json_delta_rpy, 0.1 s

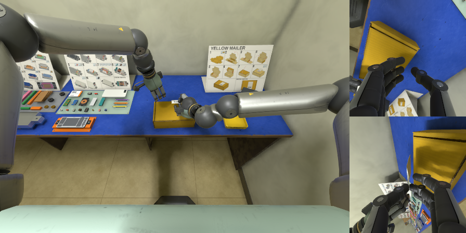R 584 -26 172, 79 35 -51, -53 -3 -85, 0, tips 0 -5 143, 23 20 146, 0 9 144, -23 20 146. L 655 92 161, 18 -14 -97, 87 48 9, 14, tips 0 16 145, 23 -15 146, 0 -15 146, -23 -15 147. Base. Head 0 52. Camera 131 1 642, 61 0 -79, 0 -100 0

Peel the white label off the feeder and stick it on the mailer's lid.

{"right": {"position": {"x": -0.3, "y": 0.7, "z": -0.2}}, "left": {"position": {"x": 6.3, "y": -12.5, "z": -1.1}, "rotation": {"roll": 2.3, "pitch": 0.8, "yaw": -4.7}}}
